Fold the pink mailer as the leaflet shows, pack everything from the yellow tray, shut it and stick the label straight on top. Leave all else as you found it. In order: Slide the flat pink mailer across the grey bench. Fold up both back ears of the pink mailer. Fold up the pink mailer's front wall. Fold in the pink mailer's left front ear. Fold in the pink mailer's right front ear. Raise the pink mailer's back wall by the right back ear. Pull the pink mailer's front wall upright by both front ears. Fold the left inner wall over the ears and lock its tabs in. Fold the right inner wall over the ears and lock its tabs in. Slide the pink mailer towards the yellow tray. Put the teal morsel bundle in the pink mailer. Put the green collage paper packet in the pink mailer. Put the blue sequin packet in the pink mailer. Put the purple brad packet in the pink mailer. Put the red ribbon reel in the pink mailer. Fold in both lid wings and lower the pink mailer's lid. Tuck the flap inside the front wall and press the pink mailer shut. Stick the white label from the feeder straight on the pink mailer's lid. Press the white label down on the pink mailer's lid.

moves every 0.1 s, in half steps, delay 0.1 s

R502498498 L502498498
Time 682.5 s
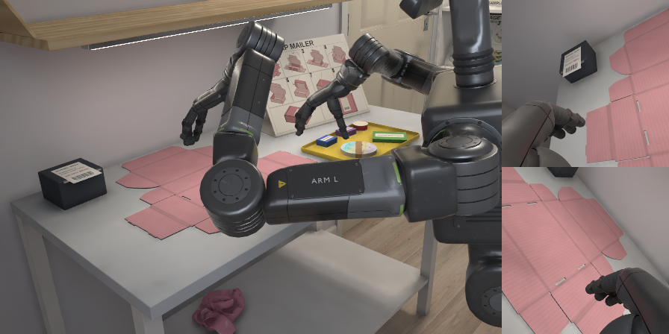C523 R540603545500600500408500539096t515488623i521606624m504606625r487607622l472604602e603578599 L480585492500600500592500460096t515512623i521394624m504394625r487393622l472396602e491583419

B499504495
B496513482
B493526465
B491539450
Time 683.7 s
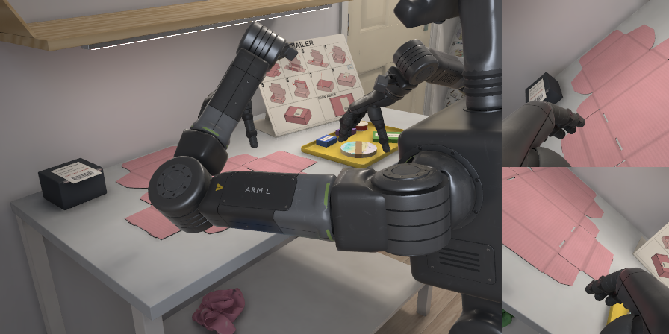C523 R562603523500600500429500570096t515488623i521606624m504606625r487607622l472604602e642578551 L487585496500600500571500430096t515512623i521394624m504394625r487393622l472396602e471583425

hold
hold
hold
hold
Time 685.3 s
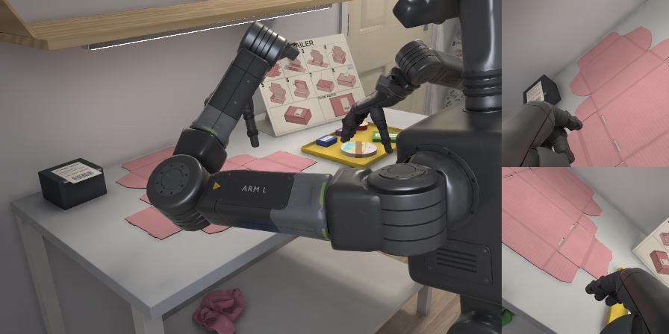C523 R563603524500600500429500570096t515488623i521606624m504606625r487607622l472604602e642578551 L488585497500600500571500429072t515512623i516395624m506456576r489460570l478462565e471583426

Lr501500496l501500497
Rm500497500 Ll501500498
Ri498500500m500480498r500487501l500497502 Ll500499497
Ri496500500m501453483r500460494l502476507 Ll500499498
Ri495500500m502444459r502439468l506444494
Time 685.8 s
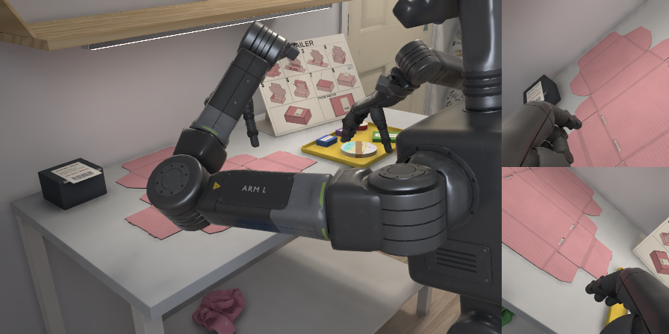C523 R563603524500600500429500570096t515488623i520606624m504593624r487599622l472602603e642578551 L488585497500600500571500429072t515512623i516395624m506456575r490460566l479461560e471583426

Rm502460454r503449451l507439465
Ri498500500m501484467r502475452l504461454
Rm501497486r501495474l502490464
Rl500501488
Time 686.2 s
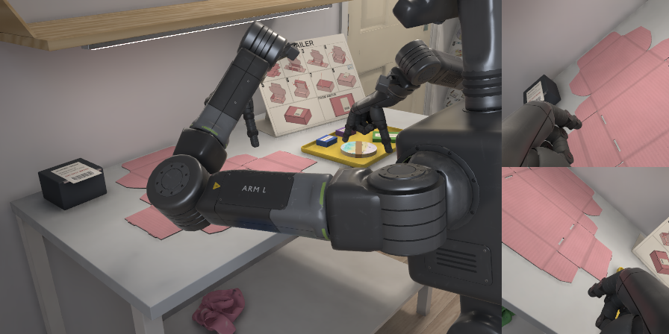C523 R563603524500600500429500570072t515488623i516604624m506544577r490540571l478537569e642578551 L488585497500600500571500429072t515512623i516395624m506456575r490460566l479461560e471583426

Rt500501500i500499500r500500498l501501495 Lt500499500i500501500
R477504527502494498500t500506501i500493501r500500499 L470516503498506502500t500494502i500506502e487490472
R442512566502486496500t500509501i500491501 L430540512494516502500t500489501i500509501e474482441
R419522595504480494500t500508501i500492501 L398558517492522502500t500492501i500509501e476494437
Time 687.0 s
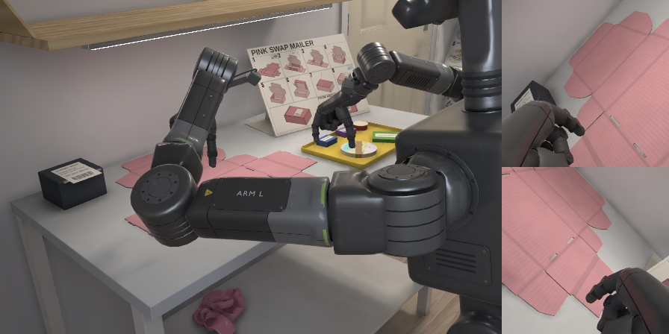C523 R542608548506600502418504557052t515500625i516591626m506544574r490540566l479539559e632582552 L463600502497600493556496417056t515502624i516406625m506456575r490460566l479461560e467584414

R413522603506478494500t499498499i499504499m500500501r500500501l500500501 L392564517492526504500e504524508
R413520605506478496500t500499499 L391564519492524504500m500500501e507512518
R415522603506478496500 L395562519492524506500
R419520597506478496500i500502500 L426542512496518506500
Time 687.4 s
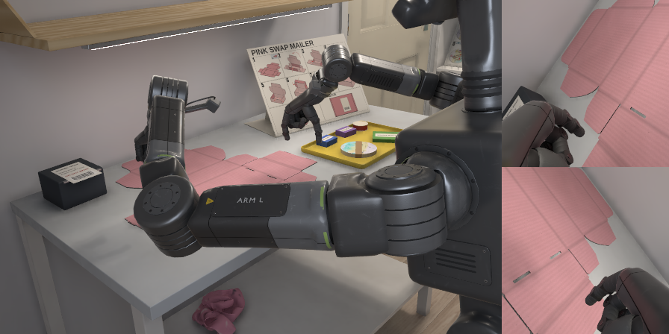C523 R525613569511599506410507544054t515500624i515593625m506544574r490540566l478539560e616583552 L441613506493599488541492409055t515501625i515406625m506456574r490460566l479461560e469587418

R423518590506480496500 L466518503r501500500
R438512572504484498500 L492502500
R465504539504492500500
hold
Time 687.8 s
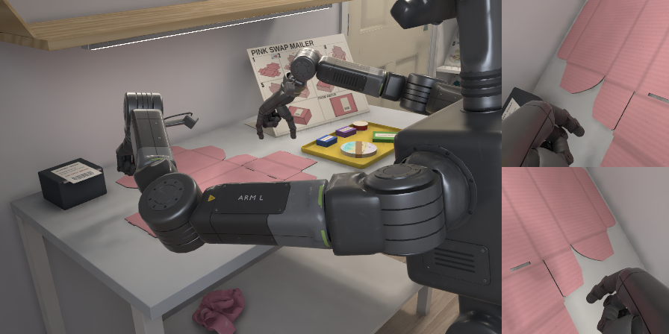C523 R511617586513599509406509533055t515499624i515595625m506544574r490540567l478539560e599582549 L433617507490599487536491407055t515501625i515406625m506456574r490460566l479461560e469588419

hold
hold
L502498498
hold
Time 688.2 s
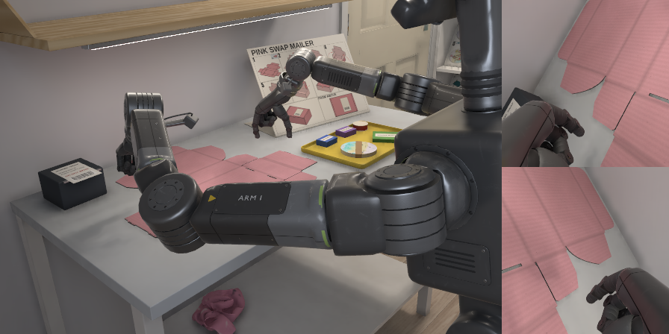C523 R510617587512599511406508533055t515499624i515595625m506544574r490540567l478539560e599582549 L434617507490599487536492407055t515501625i515406625m506456574r491460566l479461560e469588419

hold
R500496496
hold
hold
R502496498
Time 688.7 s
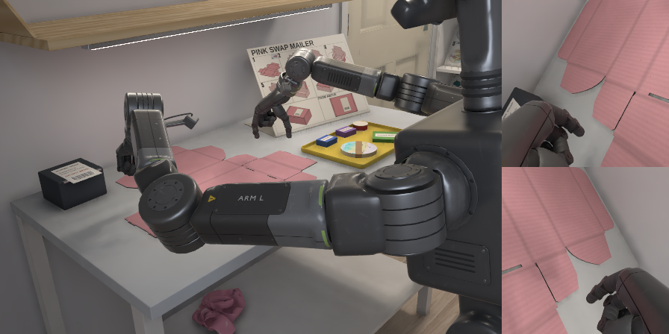C523 R510617586512599511406508533055t515499624i515595625m506544574r490540567l478539560e599582549 L434617507490599487536492407055t515501625i515406625m506456574r491460566l479461560e469588419

hold
R502500500 L502500498
R504522502 L500522502
R504548504 L500546504500502500500
R504554504 L500554506
R504544502e498514500 L502542504
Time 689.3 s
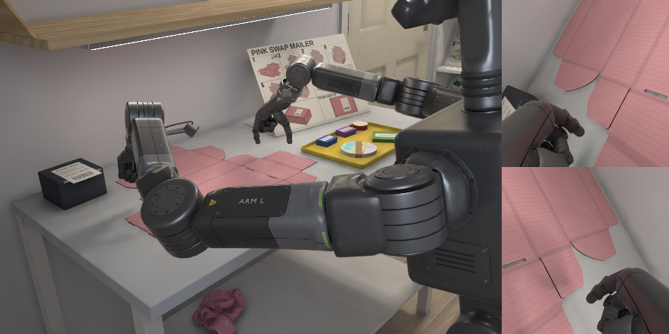C523 R510625587513599510406509533055t515499624i515595625m506544574r490540567l478539560e600586548 L433625508490599487535491407055t515501625i515406625m506456574r491460566l479461560e470591419

R502528498500500500500 L502528500
R504522496 L502522498
R502514498
L502506498
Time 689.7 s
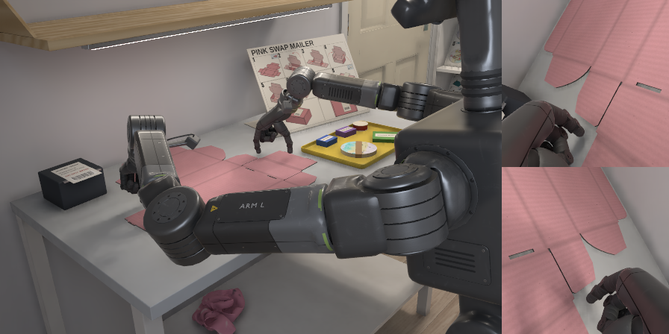C523 R511630587513599510406509533055t515499624i515595625m506544574r490540567l478539560e601588548 L433630508490599487535491407055t515501625i515406625m506456574r491460566l479461560e470594419

hold
hold
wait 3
R502496498 L502494498
hold
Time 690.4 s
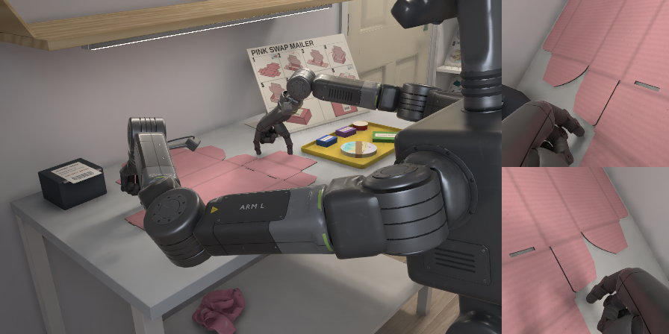C523 R511630587513599510406509533055t515499624i515595625m506544574r490540567l478539560e600588548 L434630508490599487535491407055t515501625i515406625m506456574r491460566l479461560e470594419

hold
hold
R502502498 L502502498
R502506498 L502506498
L502506498
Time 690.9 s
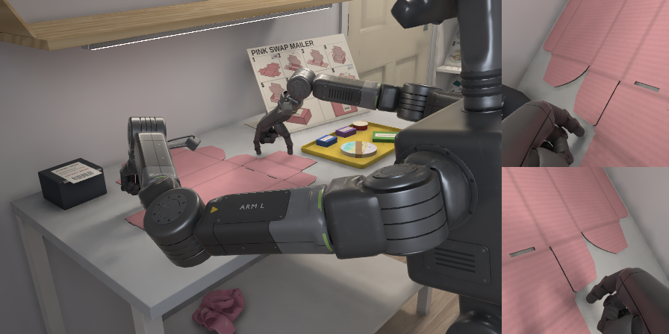C523 R511631587513599510406509533055t515499624i515595625m506544574r490540567l478539560e601588548 L434630508490599487535491407055t515501625i515406625m506456574r491460566l479461560e470594418

R502500498
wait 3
R502502498 L500502498
R502506498i500499500 L500506498
L502506498
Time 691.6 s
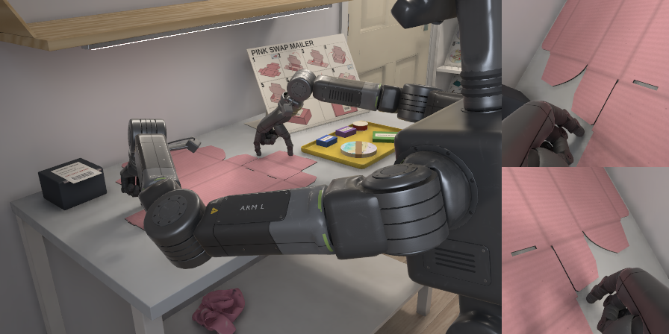C523 R511631587512599511406508533055t515499624i515595625m506544574r490540567l478539560e601588548 L434631508490599487535492407055t515501625i515406625m506456574r491460566l479461560e470595418

R502506498
L500506498i501500500
hold
Ri502499500
R504504492i502499501 L508506496i501500500
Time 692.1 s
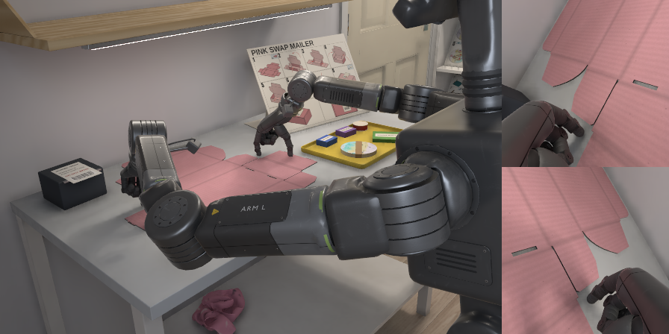C523 R511631587512599511406507533055t515499624i514595625m506544574r490540567l478539560e601589548 L434631508490599488535493407055t515501625i515406625m506456574r491460566l479461560e470595418

R507504478 L522506491
R515504466 L534504485
R527502463i502497501 L537502475
R539500461 L543498463i503504501
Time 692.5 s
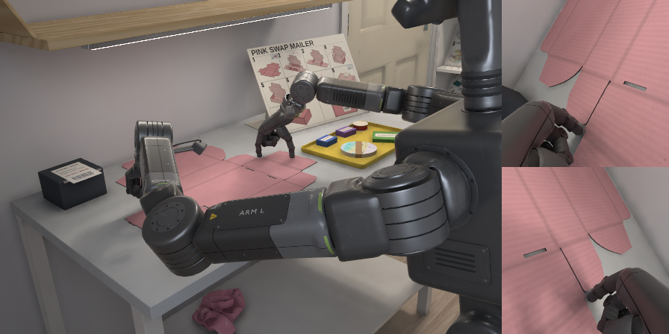C523 R513631582512599511406507533056t515499624i514597625m506544574r490540567l478539560e606590549 L438631506489599488535493407056t515501625i514403625m506456574r491460566l479461560e470597414

R551496452i502495501 L551496452
R558494444i502495501 L558494446i502504501e490504448
R560492444 L560494446i501503501e490500448
R554492450498500498500i501497500 L553492452
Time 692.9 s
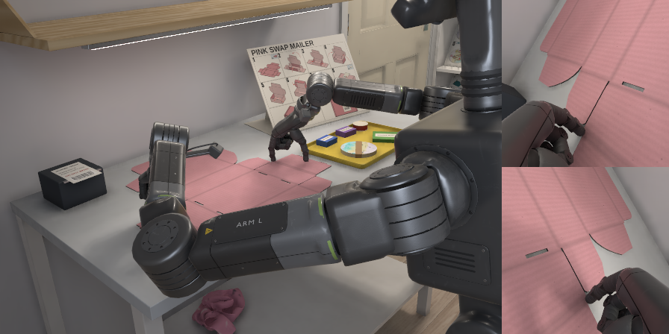C523 R524630573512599511406508533054t515499624i516593626m506544574r490540567l478539560e618591551 L449630496489599488535492407055t515501625i516406626m506456574r491460566l479461560e468598403

R545496459i500499499 L543494461
R529496473i499502499 L527494473i500501500
R514496488 L514498486i499499500
Ri499503500
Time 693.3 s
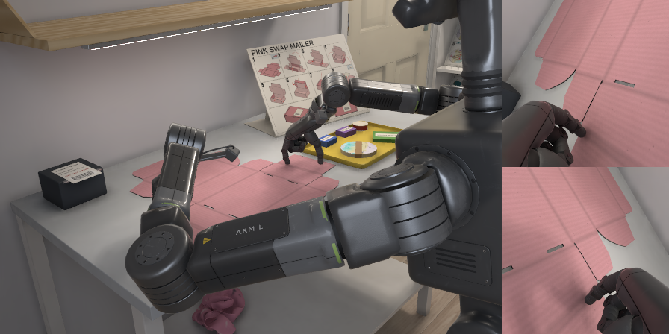C523 R530630567513599510406509533054t515499624i516593625m506544574r490540567l478539560e625591551 L455630491490599487535492407054t515501625i516408626m506456574r491460566l479461560e467599398

Ri499501500
hold
R500496502 L500496500
R487494516500496500500 L486492510500494500500
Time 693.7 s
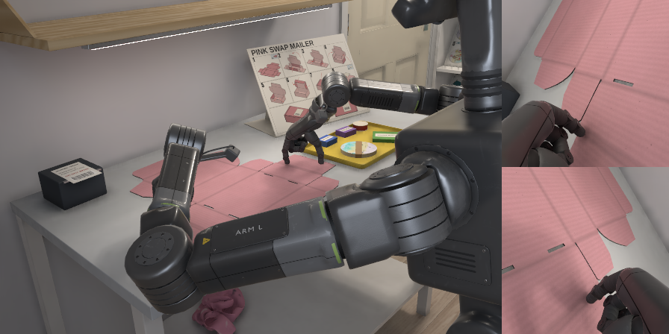C523 R530630567513599510406509533055t515499624i515594625m506544574r490540567l478539560e625591551 L455630491490599487535491407055t515501625i515406626m506456574r491460566l479461560e467598398

R473490535500492500500e468490501 L473488519500488500500
R463490545500492500500 L469496521
R467494543500494502500 L474506515500496500500
R473502531500496502500 L488514506
